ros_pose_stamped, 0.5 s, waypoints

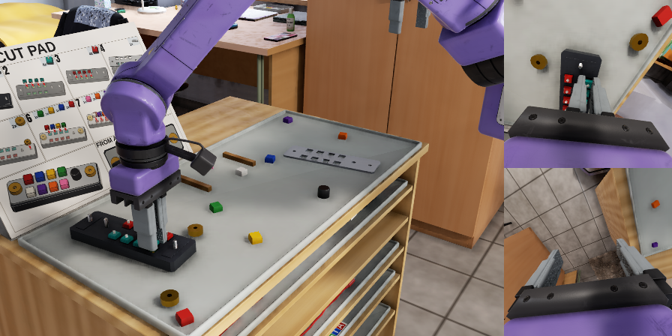R 501 -159 228, 0 0 -100, 0 100 0, 94. L 339 640 48, 0 0 -100, -39 92 0, 12. Base. Camera -256 939 469, 70 -57 -43, -63 -77 -1
right_pose: {position: {x: 0.5006, y: -0.1594, z: 0.2276}, orientation: {x: 0.000, y: -1.000, z: 0.000, w: 0.001}}
right_gripper: {position: 0.0940}
left_pose: {position: {x: 0.3392, y: 0.6404, z: 0.0479}, orientation: {x: 0.200, y: -0.980, z: -0.001, w: 0.002}}
left_gripper: {position: 0.0123}
base: {forward: 0.0000, left: 0.0000, turn_left: 0.000}

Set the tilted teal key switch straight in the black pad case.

right_pose: {position: {x: 0.5002, y: -0.1596, z: 0.2276}, orientation: {x: 0.000, y: -1.000, z: 0.000, w: 0.001}}
left_pose: {position: {x: 0.3390, y: 0.6400, z: 0.0386}, orientation: {x: 0.197, y: -0.980, z: -0.001, w: 0.000}}
left_gripper: {position: 0.0000}
